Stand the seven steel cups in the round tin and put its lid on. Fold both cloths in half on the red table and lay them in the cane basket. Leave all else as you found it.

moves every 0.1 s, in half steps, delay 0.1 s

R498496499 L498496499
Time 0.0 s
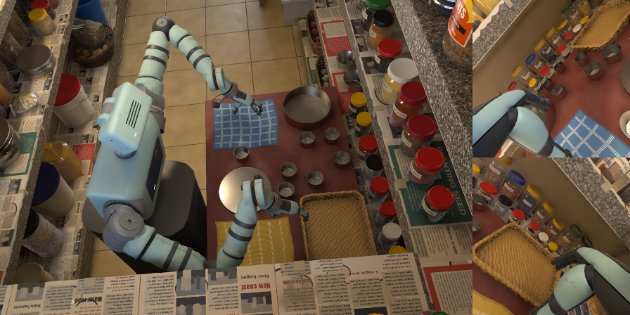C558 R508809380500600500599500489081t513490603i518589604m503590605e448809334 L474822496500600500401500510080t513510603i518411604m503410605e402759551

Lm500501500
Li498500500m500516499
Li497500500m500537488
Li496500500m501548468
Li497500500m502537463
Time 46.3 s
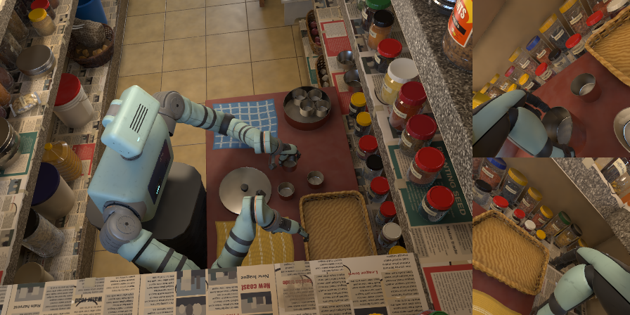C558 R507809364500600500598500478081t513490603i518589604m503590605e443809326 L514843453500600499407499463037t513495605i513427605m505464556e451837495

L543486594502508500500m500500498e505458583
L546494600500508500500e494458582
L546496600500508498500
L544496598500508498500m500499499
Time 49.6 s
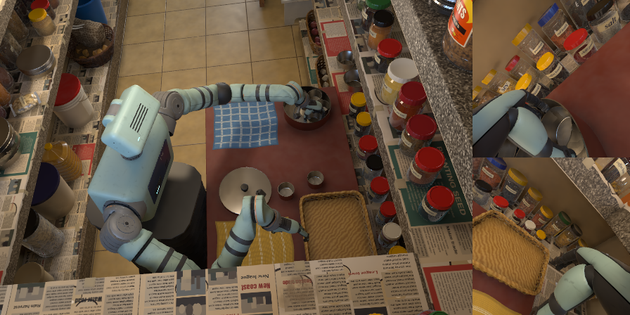C558 R507809364500600500598500478081t513490603i518589604m503590605e442809326 L543858511500600500402500480043t513499605i513423605m505463553e448823523

Lt500502500m500500505
Lm500500505
L498480499m500500505
L497450497m500500504
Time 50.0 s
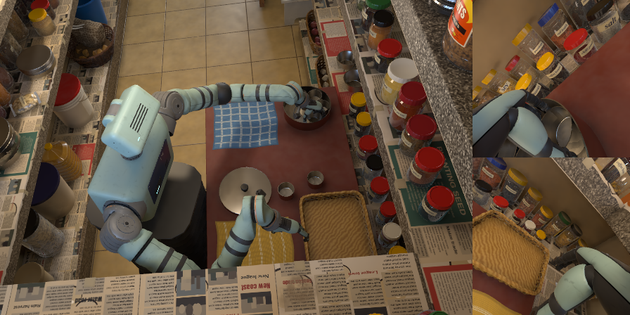C558 R507809364500600500598500478081t513490603i518589604m503590605e442809326 L543858511500600500402500480047t513501605i513420605m505463558e448823523

L496432478500506498500
L492432446500516500500
L491452418500524500500m500500501
L491476399500530500500
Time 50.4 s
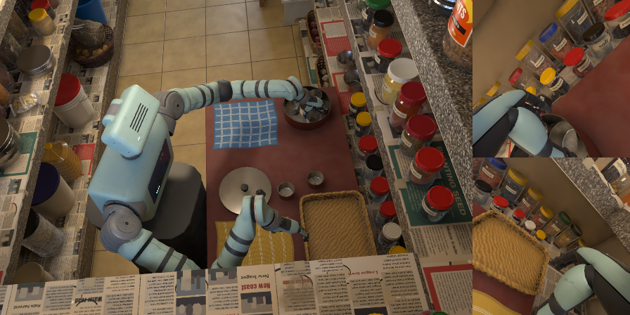C558 R507809364500600500598500478081t513490603i518589604m503590605e442809326 L542845504500600500401500488047t513501605i513420605m505463562e450819523

L490492391500532500500
L490496389498534500500
L489496391498534500500
L489496391500534500500
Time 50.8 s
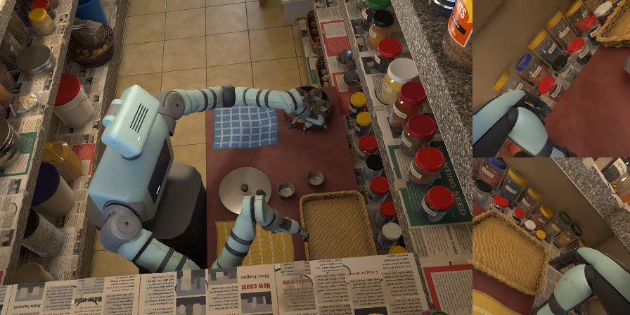C558 R507809364500600500598500478081t513490603i518589604m503590605e443809326 L540844480500600500401500513047t513501605i513420605m505463562e454821518

L490496389500534500500
L490496389498532500500
L490498391498532500500
L491502393500534500500e526508440
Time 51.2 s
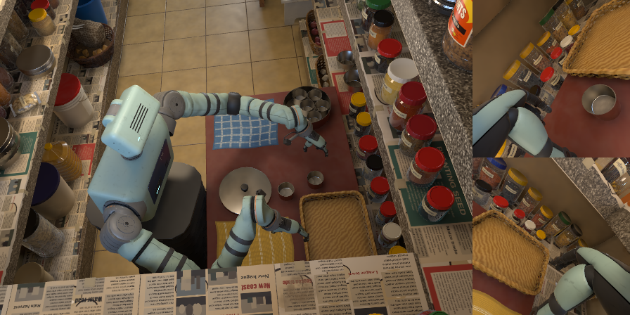C558 R507809364500600500598500478081t513490603i518589604m503590605e443809326 L538844456500600500407500537047t513501605i513420605m505463562e460822508

L491512409500528498500
L493528440498518499500
L494528470498510500500
L496514491
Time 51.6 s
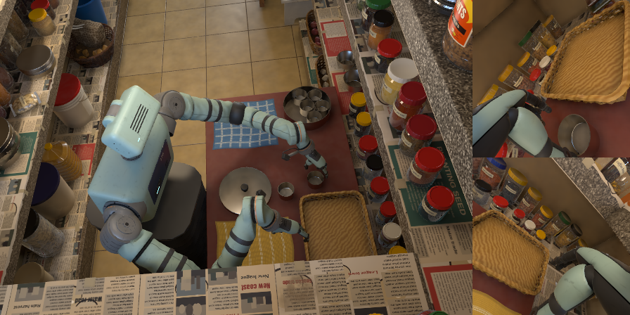C558 R507809364500600500598500478081t513490603i518589604m503590605e443809326 L537848439500600500415500553047t513501605i513420605m505463562e463824498

hold
hold
hold
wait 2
L499496502
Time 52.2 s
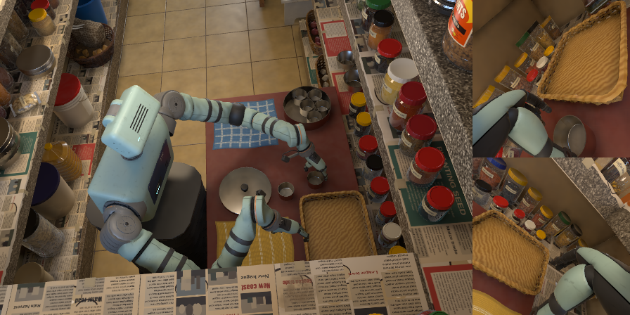C558 R507809364500600500598500478081t513490603i518589604m503590605e443809326 L537850438500600500416500554047t513501605i513420605m505463562e463825497

hold
hold
hold
L498518499t500505500i500495500
L498536499502500500500
